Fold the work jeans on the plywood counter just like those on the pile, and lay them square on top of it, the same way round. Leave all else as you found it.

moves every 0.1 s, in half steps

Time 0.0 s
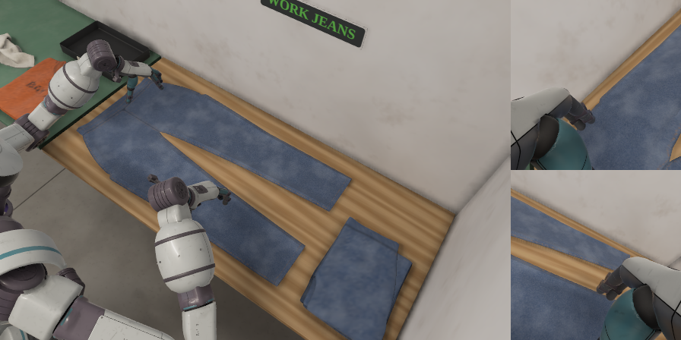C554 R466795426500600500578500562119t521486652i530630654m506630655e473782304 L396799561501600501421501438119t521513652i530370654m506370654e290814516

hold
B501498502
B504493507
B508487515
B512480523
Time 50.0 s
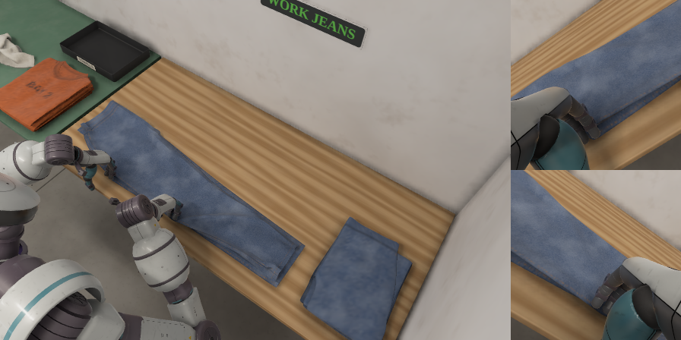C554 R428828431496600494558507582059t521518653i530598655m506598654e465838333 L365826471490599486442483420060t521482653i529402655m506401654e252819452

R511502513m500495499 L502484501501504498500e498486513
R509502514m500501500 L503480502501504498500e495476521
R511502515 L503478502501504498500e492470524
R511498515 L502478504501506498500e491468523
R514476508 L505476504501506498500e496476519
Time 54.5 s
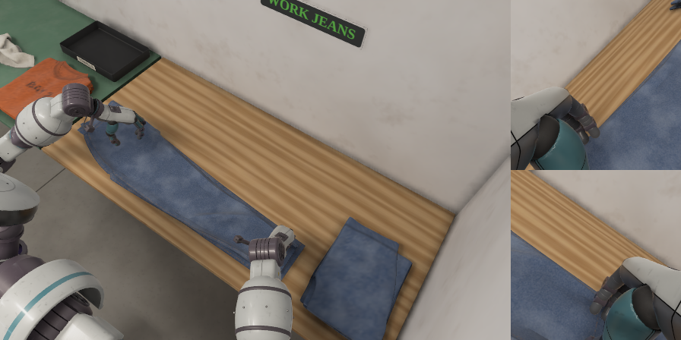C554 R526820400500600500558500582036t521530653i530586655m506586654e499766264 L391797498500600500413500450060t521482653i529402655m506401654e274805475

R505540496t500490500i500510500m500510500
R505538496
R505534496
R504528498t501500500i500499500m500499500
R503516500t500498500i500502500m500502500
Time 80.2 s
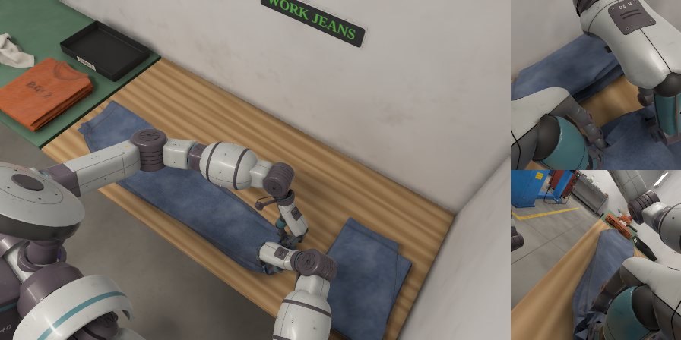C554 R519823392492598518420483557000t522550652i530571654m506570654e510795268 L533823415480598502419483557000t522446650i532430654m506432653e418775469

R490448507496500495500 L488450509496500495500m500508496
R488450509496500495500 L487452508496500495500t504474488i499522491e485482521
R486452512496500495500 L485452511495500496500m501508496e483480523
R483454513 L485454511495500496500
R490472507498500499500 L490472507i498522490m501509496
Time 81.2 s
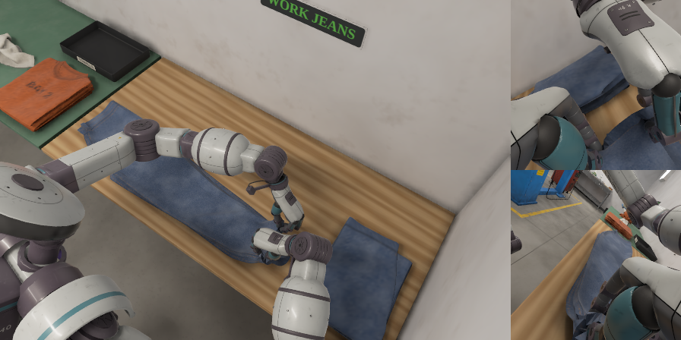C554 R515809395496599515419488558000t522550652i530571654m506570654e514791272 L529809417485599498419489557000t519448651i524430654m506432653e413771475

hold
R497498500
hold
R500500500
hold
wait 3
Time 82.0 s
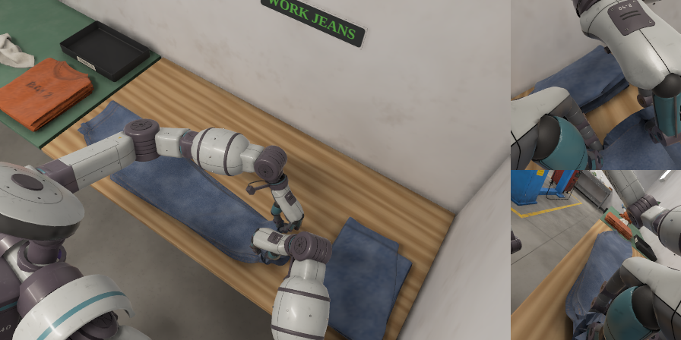C554 R515809395496599515419488558000t522550652i530571654m506570654e514791272 L529809417485599498419489557000t519448651i525430654m506432653e413771475

R493480502498500499500 L495482504
R487462508498500496500 L488462509500500497500
R479450515496500495500t501512496i499490497 L481450516496500495500
R474450518496500495500t501511496i499491497e517482527 L474450518496500495500
R469448522496500495500 L471448523496500495500
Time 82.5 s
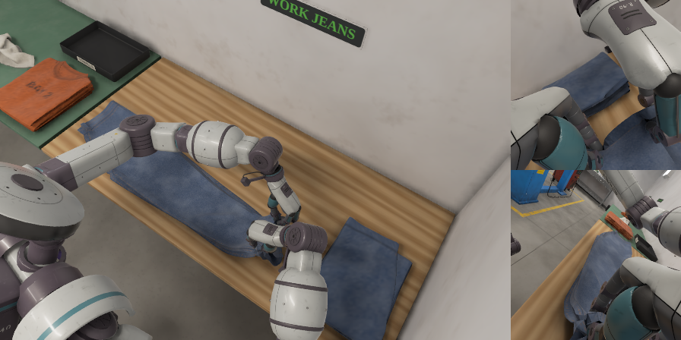C554 R511800397500599513419492558000t522549652i529570654m506570654e517788277 L525800420488599496418492557000t519448651i525430654m506432653e410769479

R464444526496500495500i500491497m500497499 L465444524495500494500
R459444529495500494500 L459444529495500494500
R454444533495500494500 L456446532495500494500e454484536
R451448536495500494500 L454448536495500494500
R448452537496500495500 L451452536495500496500
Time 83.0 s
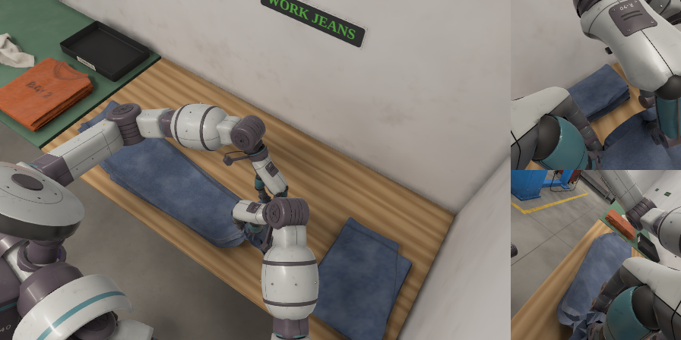C554 R500785405506599509419499558000t521549652i530570654m506570654e522785291 L515785428494600492418500557000t520448651i525430654m506432654e398765488

R446456537496500495500 L448456537495500496500
R444458539496500495500 L446460537495500494500
R442462542495498494500 L443464540495500494500
R439466542495498494500 L441468543494500495500
R438472544496500495500 L440472545495500496500e433498528
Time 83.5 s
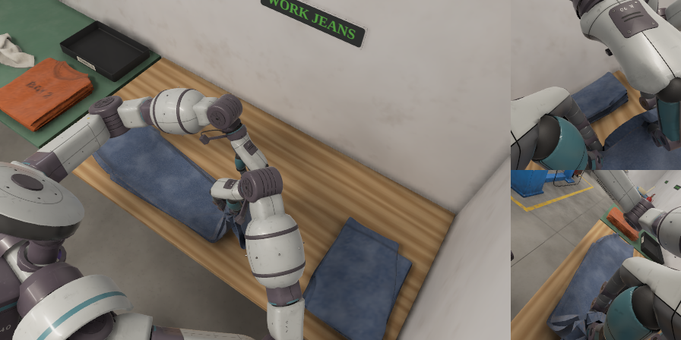C554 R485775415511599505418506557000t521549652i530570654m506570654e525781311 L500775438500599488418507557000t520448651i525430654m506432654e382766496

R438474544496500495500 L438476544496502495500e431498526
R437478545498500493500 L438480544495502494500e429504522
R434482546495500494500 L437484545494500495500
R434488546495500494500 L437488545494500495500
R433492548496500495500t502513495i500490496m501496498 L437492545496500495500
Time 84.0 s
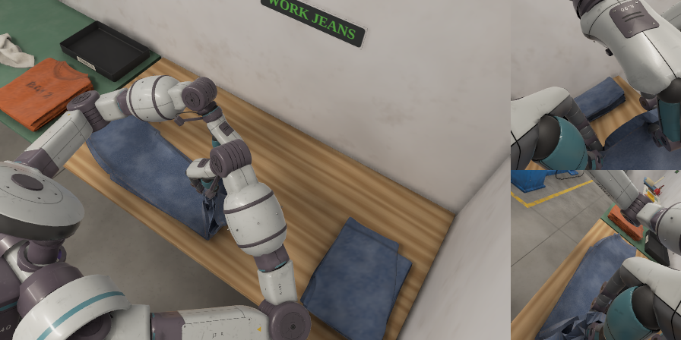C554 R468770427517599500419514557000t521549652i530570654m506570654e524776334 L484770449506598484419514557000t520448651i525430654m506432654e363767501

R434496546498500493500t501512497i500491497m501497499 L436498547496500495500
R434500546498500493500 L434500546495500494500e419508510
R434506546496500495500t501513495i499490496e480484575 L434506546495500494500
R434510546496500495500t501513495i499489496m500496498 L437510545495500494500
R435512544498500493500t502516494i499487496m500495498 L438516544494500495500
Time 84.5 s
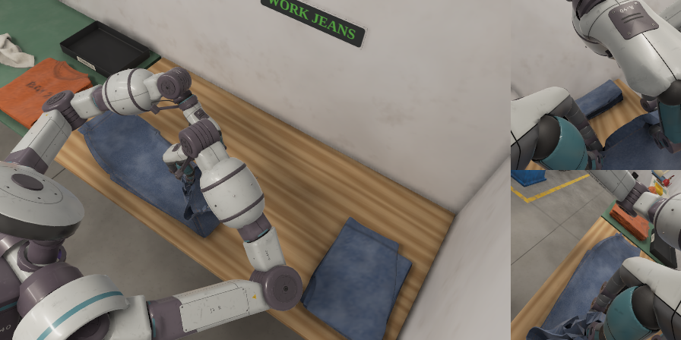C554 R451770439523597496420521557000t522550652i530570654m506570654e519772355 L467770462512597480420522556000t520448651i525430654m506432654e340770503

R435518544498500493500t502519493i500485495m500494498 L439520542495502496500
R438522544496498495500t503523491i500483493m500493497 L441522543496500495500
R439526542496498495500t503527489i499481492m500492496 L441526543495500494500
R440530541498500493500t504530487i498479491m500491496 L442532542495500494500e422508488
R442532539498500493500t504531485i499478490m501491495e467492555 L444534539496500495500e425504487
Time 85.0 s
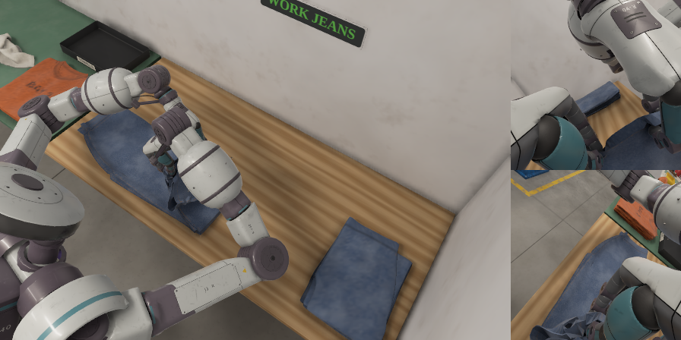C554 R435777451528596492422528556000t521550652i528570654m506568653e510771373 L451777473518595476422529555000t520448651i525430654m506432654e319774501

R446536537496500495500i500477490e479470546 L448538537496500495500e432506485
R448540537496500495500t505531486m501491496e490446537 L450542535495502494500e436508483
R452544535498500493500e486448537 L452546535495500494500
R455546531496500495500e478474536 L456546532496500495500
R463540523498500496500t506532485 L465542527498500496500
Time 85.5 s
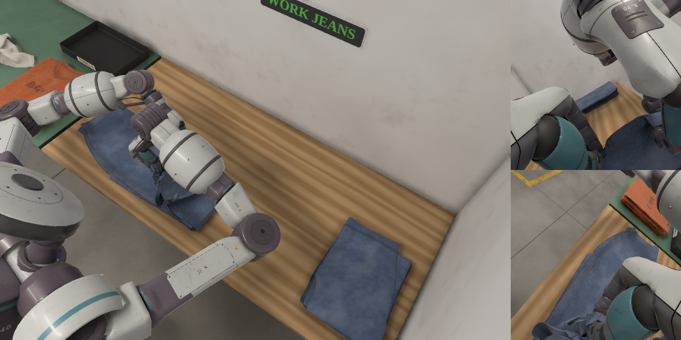C554 R422788460535593488424535554000t520550652i524570654m506566653e505761384 L438788482523593472424535554000t520448651i525430654m506432654e302776496

R475530517 L477532518497500498500
R490514507 L490514507
R497504500500500500500i504476490 L497504500
hold
Rt505526489i504480492m500494497
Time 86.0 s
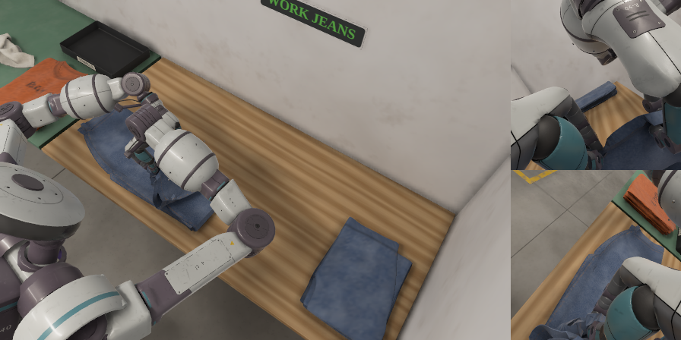C554 R418792462536592487424537554000t520550652i525570654m506566653e502763387 L435792484524592470424537554000t520448651i525430654m506432654e298776494

Rt504520493i504484495m500496499
Rt502514495i504488496m500498499
hold
Rt501515495i500488496m501497499
hold
hold
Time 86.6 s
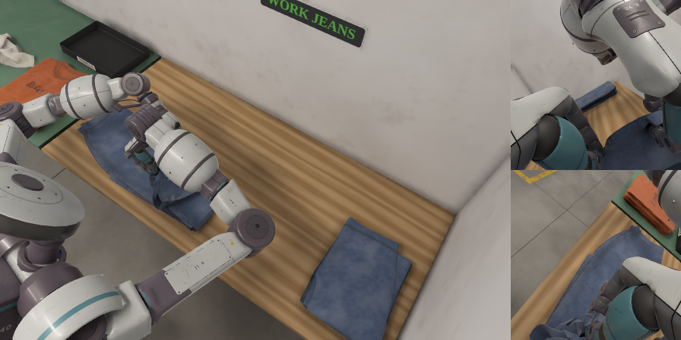C554 R418792462536593487424537554000t522549653i530569655m506566654e502763387 L435792484524593471424537554000t520448651i525430654m506432654e298776494

hold
R492510507498500499500i500488495 L494512505500500497500
R483524513498500496500 L485524511498500496500
R477536515498500496500 L478536516498500496500
R474540515498498496500t501517494i499486495m500496498 L476542519496500495500
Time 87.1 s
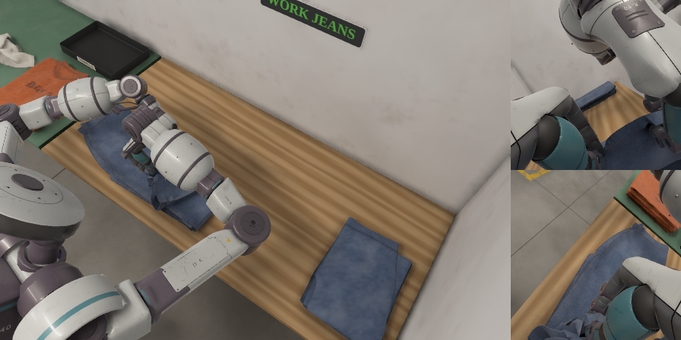C554 R415797465538592486425539553000t522549653i530570655m506566654e499764390 L432798486526592469425539553000t520448651i525430654m506432654e295777493

R475544517496498495500t501516494i499487495 L477546518496500495500
R479546515496500495500t501519493i499485495 L479546515496500495500
R481548513498500496500t502522491i499483493m500495497 L482548511
R482548511498500496500t502526489i499481492m500493497 L483548513497500498500
R483548510496500495500t503529488i500479491 L486548512496500495500e485510489
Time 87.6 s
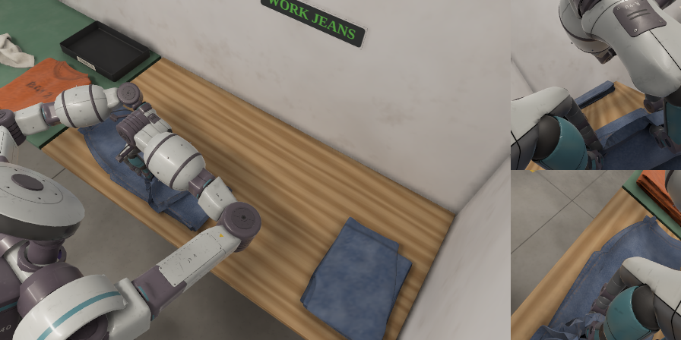C554 R410810468542589483427544552000t522550653i529569655m506565653e493769395 L427810490530589466427544552000t520447651i525430654m506432654e289781489

R487548508498500493500t504532486i500477490m501492496 L487550511496500495500e490512490
R490550507498500496500t504534484i499476489m501491495 L490552507496500495500e493516490
R491550506498500496500i498475489 L494550505498500496500
R495544504498500496500 L495544504498500496500
R497534500498500496500i495476489 L498534503
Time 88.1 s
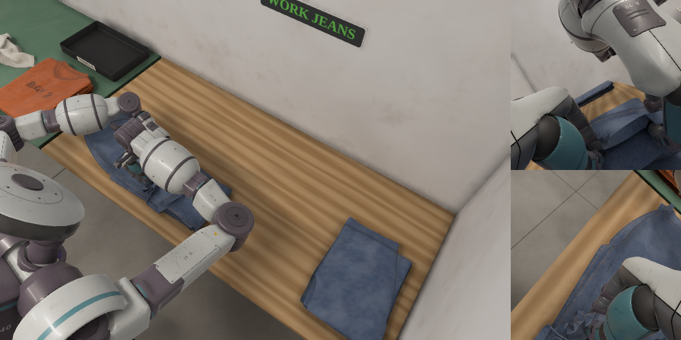C554 R408822470546587480429549551000t521550653i528569655m505564653e489773398 L425823492534587464429549550000t520447651i525430654m506432654e287785486

R498518499m501492496 L499520502498500499500
R498506499 L500508500
Rt503531486i498477490m501493497
Rt503532485i498476489m501492496
Rt504534484i500475489
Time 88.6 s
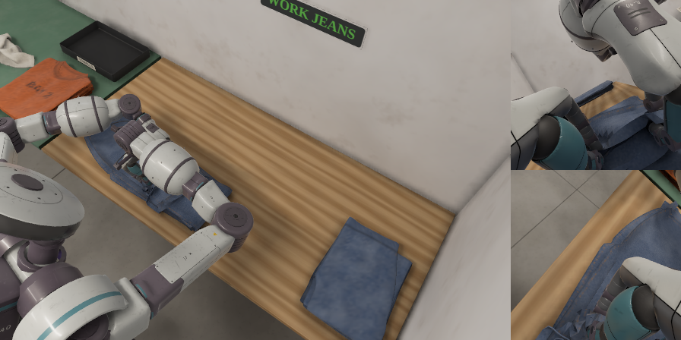C554 R408824470546586480429549550000t520550653i524569655m506564653e488774398 L425824492534587463429549550000t520447651i525430654m506432654e288786486

Rt505531486i505477490m501493496
R500498500t504524490i504481493m501495498 L500498500
R500482500502500501500t501517494i500486495m500497499 L500482500502500501500
R503464500504500505500t500516494i494490496e512480497 L500464500503500502500
R505454496505500506500e520478490 L504454498505500506500
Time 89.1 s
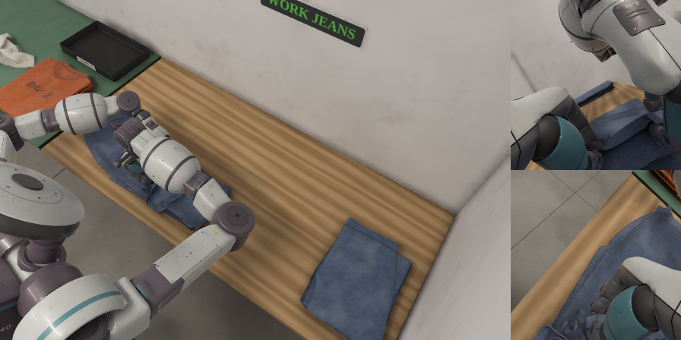C554 R408819470544588481428547551000t521550653i531568655m506565653e489773397 L425819492533588464428548551000t520447651i525430654m506432654e287785487

R509452494505500506500i498488495 L506452495504500508500
R512452494504500508500 L509450494504500508500
R512450494504500508500 L510450493505500506500
R515450489505500506500 L515450489505500506500e514478515
R522450484505500506500 L521450485507500508500
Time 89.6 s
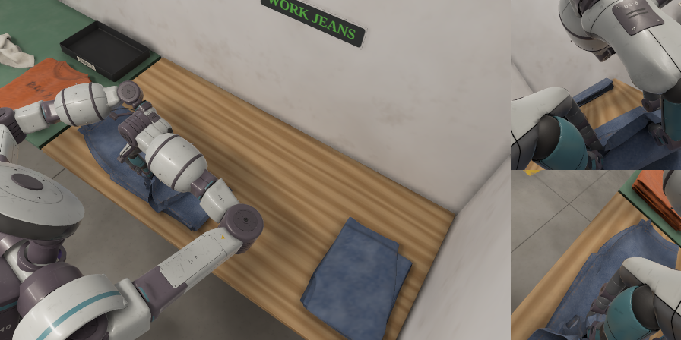C554 R411806468538591486425540553000t520550653i530568655m506566654e495769393 L428806490526591469425540553000t520447651i525430654m506432654e290779490

R528450478504500508500 L530448480506500509500
R535448476506500509500 L535448476504500508500
R536448474506500509500 L537448473505500506500
R537450473504500508500 L537448473507500508500
R539450474504502508500 L539448474506500509500
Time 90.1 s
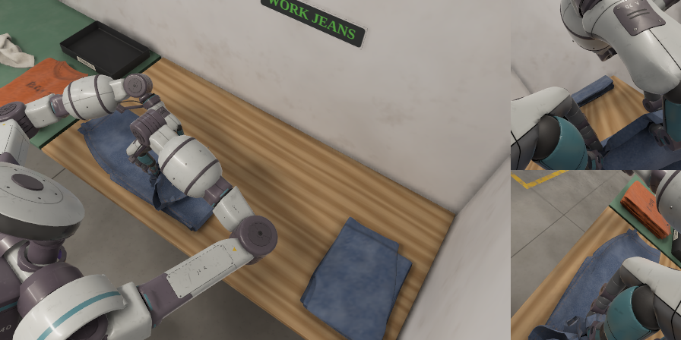C554 R420793461531595491422531555000t520550653i530568655m506566654e504767384 L437793483519595474422531555000t520448651i525430654m506432654e300777495

R540448472506502509500 L540448472506500509500
R541448471506500509500 L542448469507500508500e556482521
R544450470504500508500 L544448468507500508500
R545450469504500508500 L545448469507500508500
R548450465504500508500e535486446 L546450467506500509500
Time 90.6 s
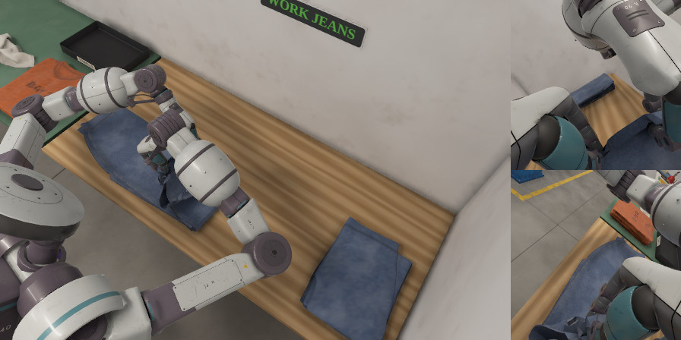C554 R431779453523597496420521556000t520550653i530568655m506566654e513765371 L448779475512597480420521557000t520448651i525430654m506432654e317773501

R549452464506500509500e534484443 L549452467506500509500
R550452465506500509500e533488442 L552452463507500508500
R552452463506500509500e527496443 L553450462507500508500
R553450462506500509500 L553448462507500508500
R554458460504500508500 L556456461507500508500
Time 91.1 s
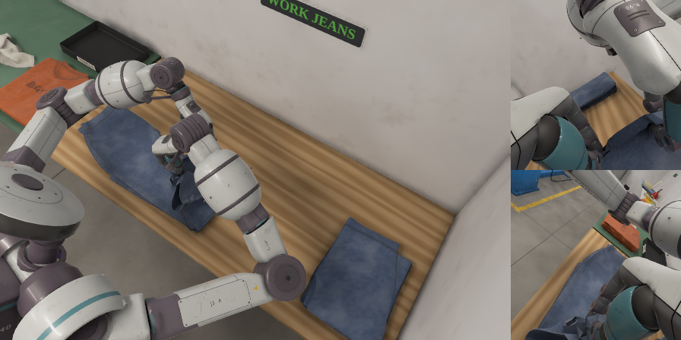C554 R444766444515599503419511557000t520550653i530568655m506566654e521762355 L461766466504599485419512558000t520448651i525430654m506432654e338767504

R557468460504502508500 L557468460506498509500
R558484461504500508500 L560484459506498509500
R560502459504500508500 L560502459505500506500e574482494
R559518457505500506500 L560518459506500505500e566490491
R559528457504500505500 L558528458506500505500e565494488
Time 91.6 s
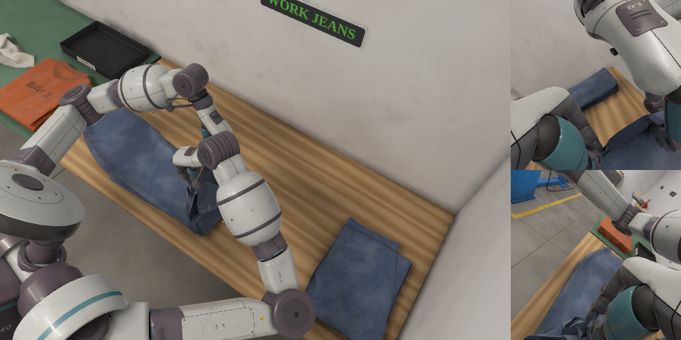C554 R460766433508599508418502558000t520550653i529568655m506566654e526767336 L477766455496599490418503557000t520448651i525430654m506432654e359762503

R555534459504500505500 L557534460504500505500
R553538462501500506500 L553536462504500505500
R548540465502500504500 L549540467
R544544468502500504500 L545544469503500502500
R542548469e496520428 L542548469503500502500
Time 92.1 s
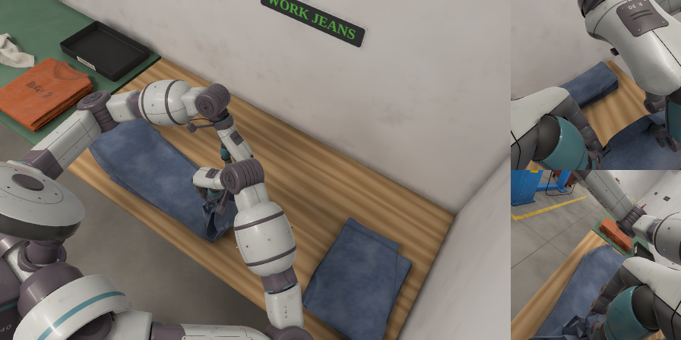C554 R473777424504599510418497558000t520550653i529568655m506566654e527775315 L490777446492599493418497558000t520448651i525430654m506432654e374764499

R541550471500500503500 L541550471503500502500
R538548471502500504500t503518494i500486495 L540550472503500502500
R538548471t503517494i500487495 L540548472
R538544471502502501500t503516494 L539544474503500500500
R537542473503500502500t503518494 L537542473503500502500
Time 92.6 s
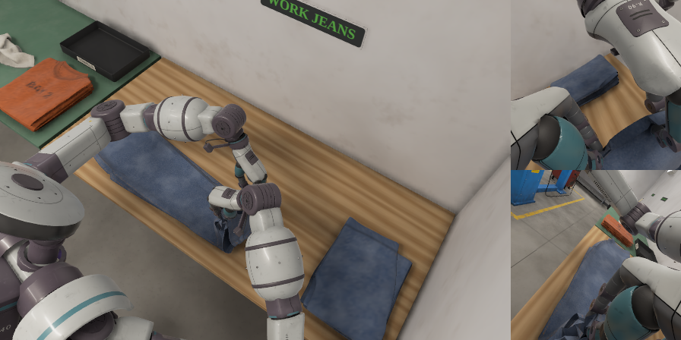C554 R484789416501599512419494558000t520550653i531568655m506566654e524780298 L501789438490599495419494558000t520448651i525430654m506432654e384769494

R537540473t503521492i499484494m501494497 L536540474e535506483
R537540473500500503500t504524490i498482492m501493496 L536538474503500502500
R533536475500502503500t503521492i498484494m501494497 L535536476
R533534475502500501500t503520492i498485494 L534534478
R529532477502500501500t504521492i500484494 L533534479502500501500
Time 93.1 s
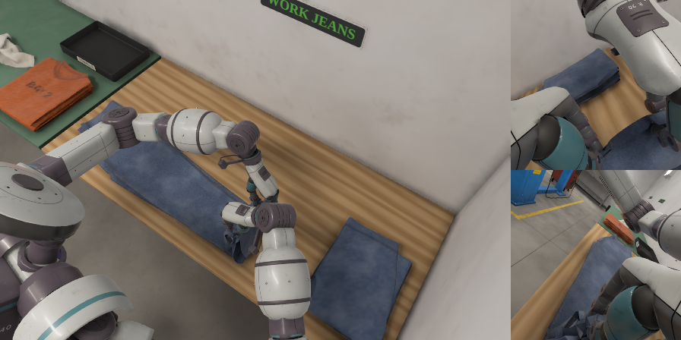C554 R493799410499599513419491557000t520550653i529568655m506566654e522782286 L510799432487599496419492558000t520448651i525430654m506432654e394772489

R528532478502500501500t504524490i500482492m500493496e491496461 L530532480
R527530480502500501500t505528488i499480491m500492496 L529530481502500501500
R524526481t505531486i498478490m500490495 L525526483
R514516488t505534484i498476489m501489495 L515518489503500500500
R505506496500500500500
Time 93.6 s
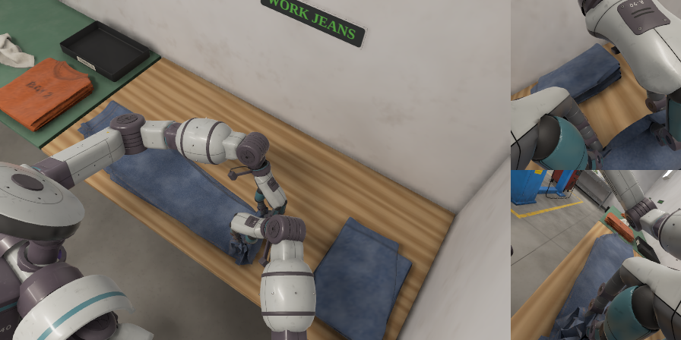C554 R499805405498599514419490557000t520551653i530568655m505565654e519782278 L516806428486599498419490558000t520448651i525430654m506432654e400774484

hold
hold
hold
hold
hold
hold
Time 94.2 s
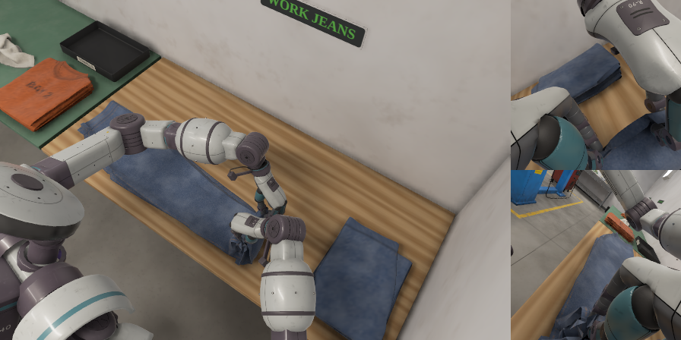C554 R499806406498599514419490557000t518551653i526568655m505566654e519782278 L516806428486599498419490558000t520448651i525430654m506432654e400774484

R491486506 L490486507
R481474513 L482474514
R474468518t507531486i503477490m501491495 L476468519498500499500
R473468520498500499500t506525490i503481493m501493497 L473468520
R471466519t505518494i504486495m501495498 L472466522498500499500
